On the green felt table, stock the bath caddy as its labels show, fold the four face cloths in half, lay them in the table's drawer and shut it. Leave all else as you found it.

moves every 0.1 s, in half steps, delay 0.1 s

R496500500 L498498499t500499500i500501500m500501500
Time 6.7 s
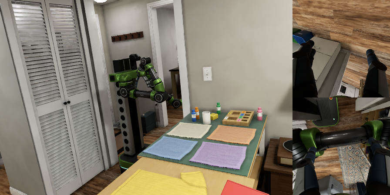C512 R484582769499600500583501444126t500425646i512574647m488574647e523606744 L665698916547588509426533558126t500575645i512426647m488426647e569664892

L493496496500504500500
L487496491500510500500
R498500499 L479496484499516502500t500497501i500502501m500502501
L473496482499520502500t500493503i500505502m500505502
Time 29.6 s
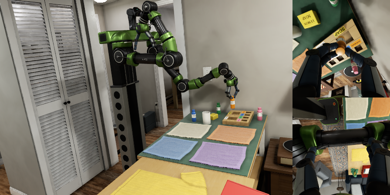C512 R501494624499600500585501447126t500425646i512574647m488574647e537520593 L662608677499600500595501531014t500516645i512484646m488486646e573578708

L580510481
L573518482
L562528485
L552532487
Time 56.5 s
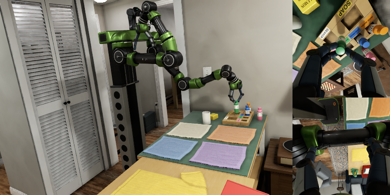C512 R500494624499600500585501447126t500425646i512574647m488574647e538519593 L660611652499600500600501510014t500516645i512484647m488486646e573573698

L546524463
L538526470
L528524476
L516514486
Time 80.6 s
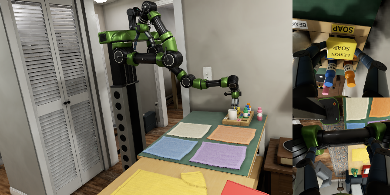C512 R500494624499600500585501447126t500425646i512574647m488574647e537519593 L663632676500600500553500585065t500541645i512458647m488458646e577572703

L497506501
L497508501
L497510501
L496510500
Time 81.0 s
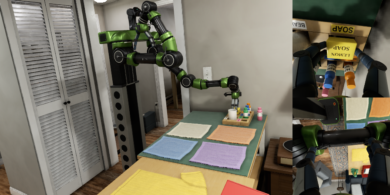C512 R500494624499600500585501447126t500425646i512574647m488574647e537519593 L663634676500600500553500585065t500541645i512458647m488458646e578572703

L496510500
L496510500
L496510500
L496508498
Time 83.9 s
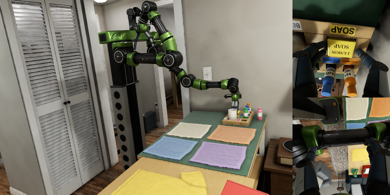C512 R500494624499600500585501447126t500425646i512574647m488574647e537519593 L663637676500600500553500585078t500548645i512453647m488453647e578572703

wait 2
L496486500
L496472500t500499500
L496456500m500501500
L496446498500502500500t500497500i500503500m500503500
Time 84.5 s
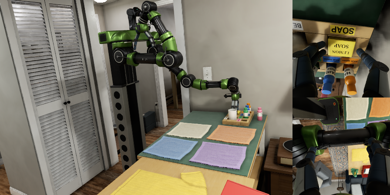C512 R500494624499600500585501447126t500425646i512574647m488574647e537519593 L663633676500600500553500585077t500548645i512453647m488453647e577572703

L497442496500510500500t500496500i500502500m500502500
L498440495500518500500i500502500m500502500
L502442488500528500500t500499500i500500499m500500499
L506442480500534500500t500496500i500503500m500503500
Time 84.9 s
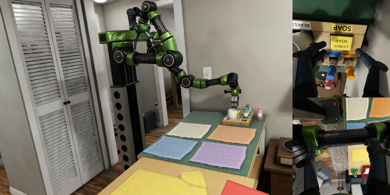C512 R500494624499600500585501447126t500425646i512574647m488574647e537519593 L663624675500600500560500580072t500544645i512455647m488456647e577573703

L509448473500540500500i500503500m500503500
L512456468501542498500t500495500i500505500m500505500
L516468465500542496500t500495500i500505500m500505500
L519474465497542492500t500495500i500505500m500505500
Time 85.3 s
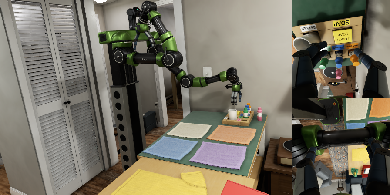C512 R500494624499600500585501447126t500425646i512574647m488574647e537519593 L666616670501600500577500563062t500539645i512460647m488460647e577572702

L523480465497542489500t500495500i500505500m500505500
L527484462496542487500t500495500i500505500m500505500
L530488459496540487500i500505500m500505500
L533490459496540487500i500502500m500502500
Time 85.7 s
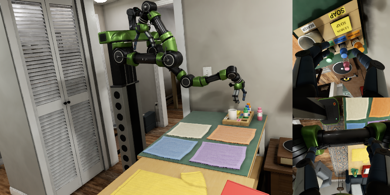C512 R500494624499600500585501447126t500425646i512574647m488574647e537519593 L670613665506600498589496545052t500534645i512465647m488465647e577572701

L535492459497538489500t500494499i500505499m500504499
L535494459497536489500t500499500i500501500m500501500
L536494462496532491500t500497500i500503500m500503500
L532496465496528491500i500503500m500503500
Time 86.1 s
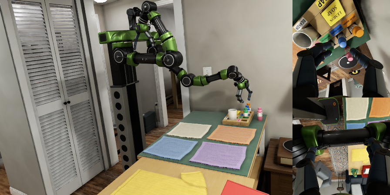C512 R500494624499600500585501447126t500425646i512574647m488574647e537519593 L676612658511599494596491525046t500531645i512468646m488468646e579569700

L529498470497524492500t500498500i500502500m500501500
L523498474497520492500t500494499i500505499m500504499
L514498482498514495500t500499500i500501500m500501500
L505500491t500495499i500504499m500504499
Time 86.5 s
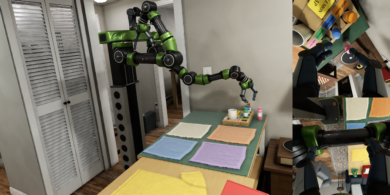C512 R500494624499600500585501447126t500425646i512574647m488574647e537519593 L682611652514599491599487511038t500526645i512472646m488471646e581566699

Lt500503501i500500501m500501501
hold
hold
hold
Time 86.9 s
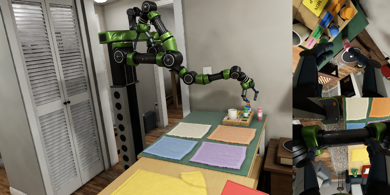C512 R500494624499600500585501447126t500425646i512574647m488574647e537519593 L682611652515598490599486510040t500529646i512472647m488472647e582566699

R494502499
hold
hold
hold
hold
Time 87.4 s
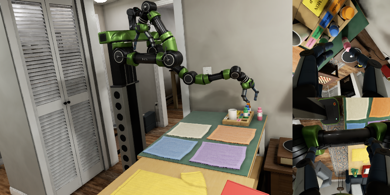C512 R500494625499600500585501447126t500425646i512574647m488574647e538519593 L682611652515598490599486510040t500529646i512472647m488472647e582566699

R496502495
hold
R494502495501500503500
R489504494503498506500
R486506493506496510500
R482506491507494513500
R479506489510492519500
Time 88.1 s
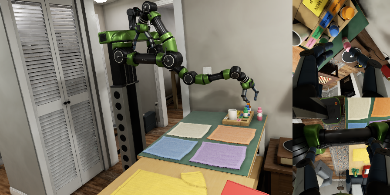C512 R498495624494600503585506448126t500425646i512574647m488574647e537521593 L682611652514598490599486510040t500529646i512472647m488472647e582566699

R472506488512490524500
R469504486516488529500
R465502484519488533500
R463500481522486536500
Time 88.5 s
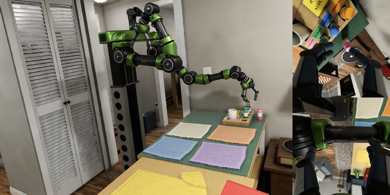C512 R494495623481598509586521454126t500425646i512574647m488574647e535529592 L682611652514598490599486510040t500529646i512472647m488472647e582566699

R461498480526486541500
R461494480529486544500
R465488484533490549500
R472484490537494551500
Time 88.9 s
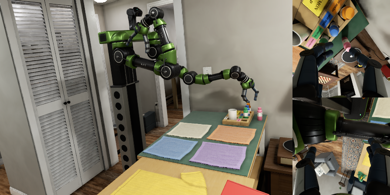C512 R487493620454586523580551467126t500425646i512574647m488574647e530540592 L682611652515598490599486510040t500529646i512472647m488472647e582566699

R482478500539500554500
R494474512543504556500
R509470525545510560500
R525466531545516564500
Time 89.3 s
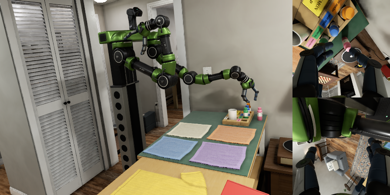C512 R486488622431559542558580483126t500425646i512574647m488574647e525556597 L682611652514598490599486510040t500529646i512472647m488472647e582566699

R541462533546520567500
R559460531549524571500
R576462526550526573500
R594470520551528576500
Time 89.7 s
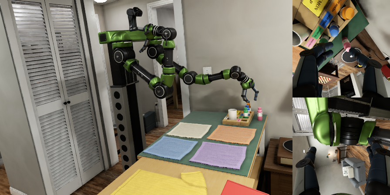C512 R495480629422514561520598503126t500425646i512574647m488574647e516572607 L682611652514598490599486510040t500529646i512472647m488472647e582566699

R611480513550530580500
R626492505550534582500
R641510497549536584500
R652534489548538586500
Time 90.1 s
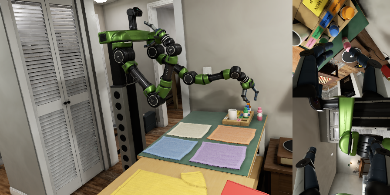C512 R516476631440461570477592531126t500425646i512574647m488574647e502587619 L682611652514598490599486510040t500529646i512472647m488472647e582566699

R660560482546538589500
R663590477544540593500
R662622471541542594500
R653654470538544596500
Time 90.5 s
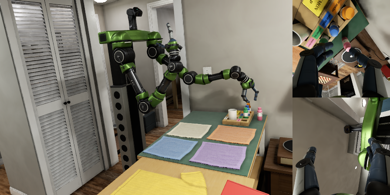C512 R541485628480426565449564557126t500425646i512574647m488574647e483598632 L682611652514598490599486510040t500529646i512472647m488472647e582566699

R641686468532546598500
R620716468527548600500
R603740470516558603500
R588738483496568604500
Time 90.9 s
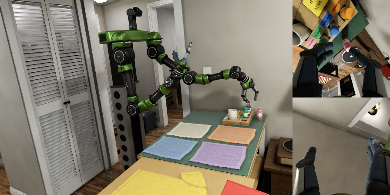C512 R567516623540421547444519581126t500425646i512574647m488574647e460601646 L682611652514598490599486510040t500529646i512472647m488472647e582565699

R574704500471570595500
R562658512449562584500
R549620514440550577500
R536602514435542572500 L498500499
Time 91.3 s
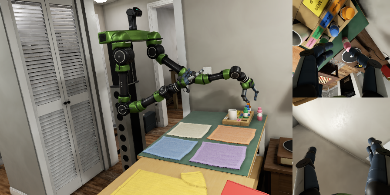C512 R581550623588463530472511595126t500425646i512574647m488574647e448600650 L682611652515598490599486510040t500529646i512472647m488472647e582565699

R521594511433534571500
R509588505434530570500
R500578496437526569500
R497568489442522567500
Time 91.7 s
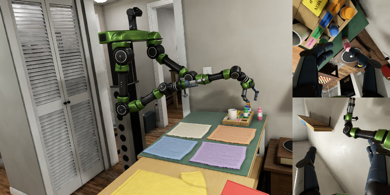C512 R586569625598516513482540590126t500425646i512574647m488574647e448600648 L682611652515598490599486510040t500529646i512472647m488472647e582565699

R497556485448518565500
R498544486453514564500
R499532488459508562500
R498524495464504560500
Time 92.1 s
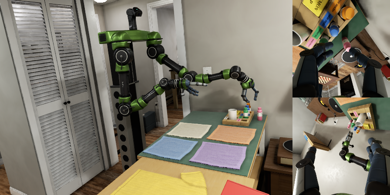C512 R586577622588548497473555579126t500425646i512574647m488574647e456601646 L682611652515598490599486510040t500529646i512472647m488472647e582565699

R496516500469498560500
R491510504471494559500
R486504509473488556500
R480502508476486555500
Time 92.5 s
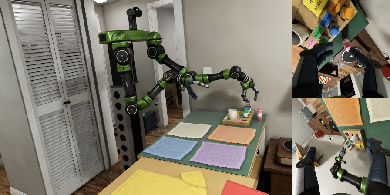C512 R584580623564575485450555567126t500425646i512574647m488574647e469601645 L682611652515598490599486510040t500529646i512472647m488472647e582565699

R473502504480484555500
R463508497485486555500
R453514487493488553500
R443522475502494548500
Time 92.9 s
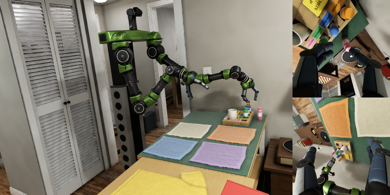C512 R579581623539590481430542557126t500425646i512574647m488574647e480599644 L682611652515598490599486510040t500529646i512472647m488472647e582565699

R435528464511500544500
R429534459516506538500
R429534459519510533500
R434532463517512527500
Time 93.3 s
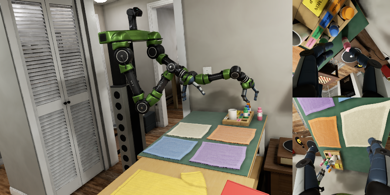C512 R569586618519597487423523560126t500425646i512574647m488574647e483598642 L682611652515598490599486510040t500529646i512472647m488472647e582565699

R440528469517512524500
R448522475515510519500
R456518481512508515500
R464514486510506512500
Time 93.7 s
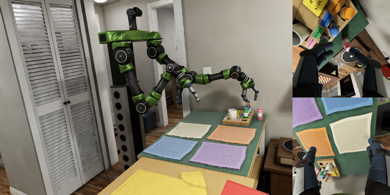C512 R558590613505600497425506566126t500425646i512574647m488574647e482598639 L682611652515598490599486510040t500529646i512472647m488472647e582565699

R472510488508504511500
R481506493
hold
hold
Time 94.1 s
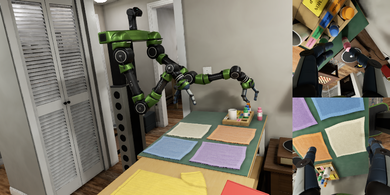C512 R555591612500600500426500568126t500425646i512574647m488574647e482598639 L682611652515598490599486510040t500529646i512472647m488472647e582565699

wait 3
R495504497
R494504495
hold
hold
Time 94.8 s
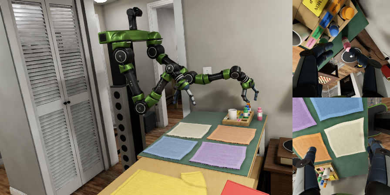C512 R555592612500600500426500568126t500425646i512574647m488574647e482598639 L682611652515598490599486510040t500529646i512472647m488472647e582565699

hold
R496502498
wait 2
R496504498
R496510498e516504504 Le511504510
R496516498e516512504 L496498500e511510510
R496524498e516520504 Le511518508
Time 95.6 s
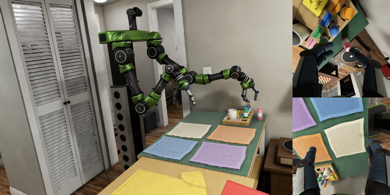C512 R554592612500600500426500568126t500425646i512574647m488574647e482600639 L682611652515598490599486510040t500529646i512472647m488472647e582566699

R496530498e516526504 Le511522508
R496536498e516532504 Le514526507
R496542498e516538504 Le514530507
R496548498e516542504 Le515534506
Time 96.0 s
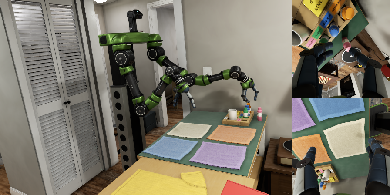C512 R554598612500600500426500568126t500425646i512574647m488574647e482605639 L682611652515598490599486510040t500529646i512472647m488472647e582571699

R496552498e516546504 Le517536507
R498554499e516550504 Le518536505
R498556499e516550504 Le518536505
R496556498e514550503 Le518536505
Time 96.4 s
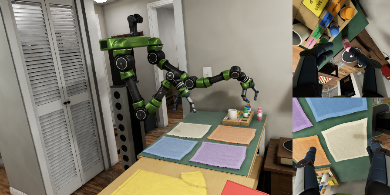C512 R554607612500600500426500568126t500425646i512574647m488574647e482614639 L682611652515598490599486510040t500529646i512472647m488472647e583578698

R496556498e514550503 Le518534505
R496554498e514550503 Le520534506
R497552496e517550502 Le520534506
R497548496e517546502 Le520530506
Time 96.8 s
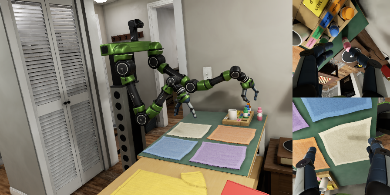C512 R554615612500600500426500568126t500425646i512574647m488574647e482623639 L682611652515598490599486510040t500529646i512472647m488472647e585585697

R496544498e517540502 L498500499e518526505
R496538498e514534503 Le517522507
R498534499e514528503 Le514518507
R498526499e514520503
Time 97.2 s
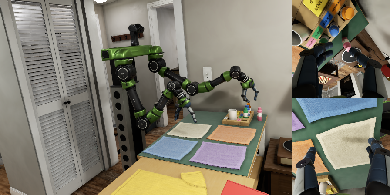C512 R554622612500600500426500568126t500425646i512574647m488574647e482629639 L682611652515598490599486510040t500529646i512472647m488472647e586589696

R498518499e514512503
hold
R496506498
hold
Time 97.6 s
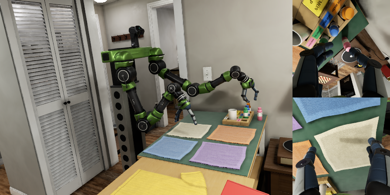C512 R554624612500600500426500568126t500425646i512574647m488574647e482631639 L682611652515598490599486510040t500529646i512472647m488472647e587590696

hold
L506504492
L517508484502500501500
L529512475503500504500
L537518468t500499500i500501500
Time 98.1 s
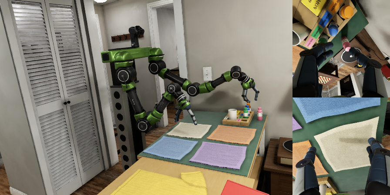C512 R554624612500600500426500568126t500425646i512574647m488574647e482631639 L684612651514599491599487510040t500529646i512472647m488472647e589586695

L538528466503500504500
L536538469503500504500m500501500
L525548479
L514554487
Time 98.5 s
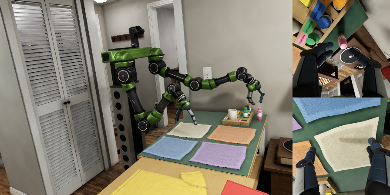C512 R554624612500600500426500568126t500425646i512574647m488574647e482631639 L692618645511599493599490509039t500528646i512473647m488473647e593573691

L505552494500500500500
L500542496
L498528499
hold
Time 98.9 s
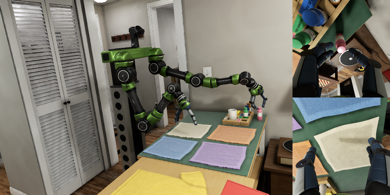C512 R554624612500600500426500568126t500425646i512574647m488574647e482631639 L693625644511599493599490509039t500528646i512473647m488473647e594570691

L496504500
hold
hold
Lt500491500i500509500m500509500
Lt500487500i500513500m500513500
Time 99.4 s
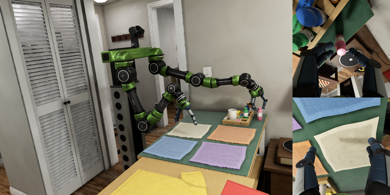C512 R554624612500600500426500568126t500425646i512574647m488574647e482631639 L693626644511599492599490510035t500526646i512474647m488475647e595569690

Lt500487500i500513500m500513500
Lt500497499i500503499m500503499
Lt500494498i500505498m500505498
Lt500490496i500508497m500507497
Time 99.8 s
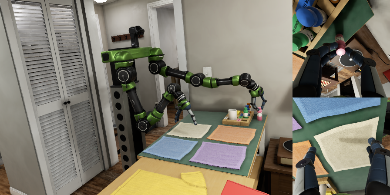C512 R554624612500600500426500568126t500425646i512574647m488574647e482631639 L693626644511599492599490510016t500516645i512484647m488484646e594570690

Lt500489496m500508497
Li500509497m500509497
hold
hold
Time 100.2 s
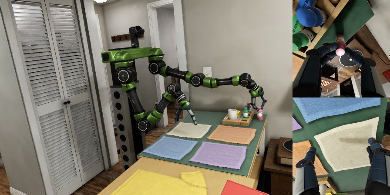C512 R554624612500600500426500568126t500425646i512574647m488574647e482631639 L693626644511599492599490510014t500515645i512484647m488485646e594570690

L494486499
L494474499
L489460494
L484456492
L474456480
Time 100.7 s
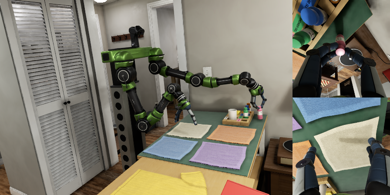C512 R554624612500600500426500568126t500425646i512574647m488574647e482631639 L693622644511599492599490510014t500515645i512484647m488485646e594570690

L462460469
L452468459
L444476453
L439482452
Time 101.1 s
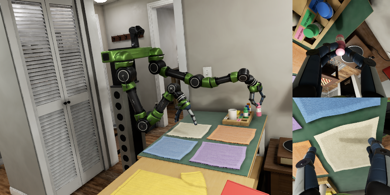C512 R554625612500600500426500568126t500425646i512574647m488574647e482631639 L686615638511599492599490510014t500515645i512484647m488485646e591574687

L435488452
L432494458502500501500
L431498464503500504500
L429504476
